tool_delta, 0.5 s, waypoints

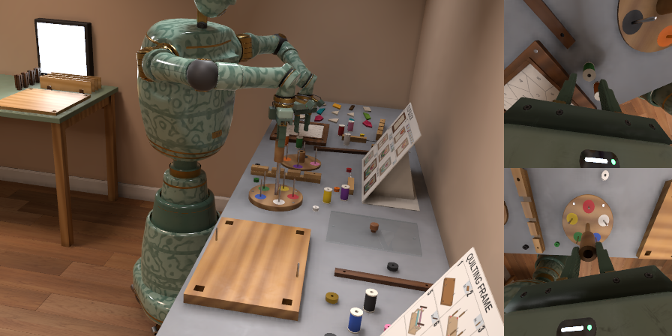R 128 571 1638, 0 100 -1, 9 -1 -100, 29. L 252 692 2164, -1 100 0, -84 0 -54, 41. Base. Camera 778, 2 38 93, 100 -6 0

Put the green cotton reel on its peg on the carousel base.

R501501557500500500494 L501502537
